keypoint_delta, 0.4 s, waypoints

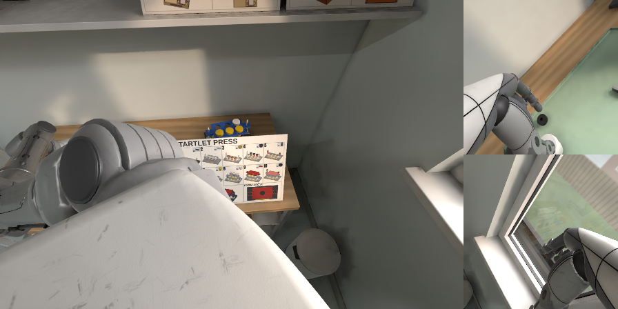R 545 110 -15, 0 100 0, 84 0 54, 104, tips 9 -10 133, 25 112 135, 7 113 135, -11 113 131. L -635 689 502, 0 100 0, -21 0 -98, 34, tips 13 -16 134, 16 -86 136, 7 -47 80, -11 -43 71. Base. Head 58 53. Camera 789, 0 80 60, 100 0 0

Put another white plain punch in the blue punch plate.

R500500501r500500500 L473523492500499493496501503t500500500i500500500m500500500r500500500 B500500500
